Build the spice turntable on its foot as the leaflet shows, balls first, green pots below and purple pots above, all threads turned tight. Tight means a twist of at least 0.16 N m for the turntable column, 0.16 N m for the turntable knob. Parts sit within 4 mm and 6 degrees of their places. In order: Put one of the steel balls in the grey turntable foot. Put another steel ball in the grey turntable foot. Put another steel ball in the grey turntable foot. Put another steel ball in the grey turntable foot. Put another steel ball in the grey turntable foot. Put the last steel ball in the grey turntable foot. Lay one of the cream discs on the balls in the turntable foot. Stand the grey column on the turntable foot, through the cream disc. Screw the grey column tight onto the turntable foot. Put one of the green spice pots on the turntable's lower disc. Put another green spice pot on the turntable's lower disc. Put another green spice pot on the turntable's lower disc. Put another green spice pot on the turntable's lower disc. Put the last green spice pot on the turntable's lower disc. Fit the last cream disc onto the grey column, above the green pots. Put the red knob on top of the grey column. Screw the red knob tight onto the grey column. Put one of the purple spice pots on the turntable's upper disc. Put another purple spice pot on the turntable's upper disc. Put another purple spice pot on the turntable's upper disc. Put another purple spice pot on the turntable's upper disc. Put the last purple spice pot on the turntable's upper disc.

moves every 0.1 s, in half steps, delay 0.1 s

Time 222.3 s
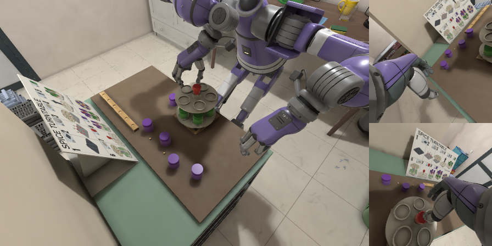C553 R500609379500600500402500481044t514517624i524576626m506576625r490540564e481555443 L547614315499600500594501535050t515486625i524421626m507420626r490459566e636582352

R408496472499462501500e459516541
R413500473500464500500e463518540
R416502473500464500500
R418506473499464501500
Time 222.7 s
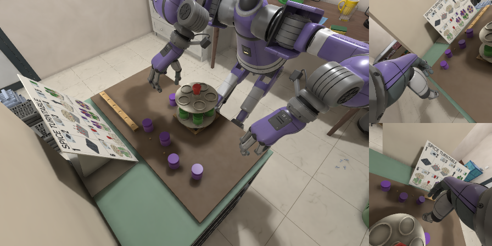C553 R481608373500600501410501456050t514514624i524579626m506580625r490540566e473557452 L547614315499600500594501535050t515486625i524421626m507420626r490459566e636582352

R423518474499464501500
R431534477500464500500
R443556482499464499500
R454574485497464500500e475548521
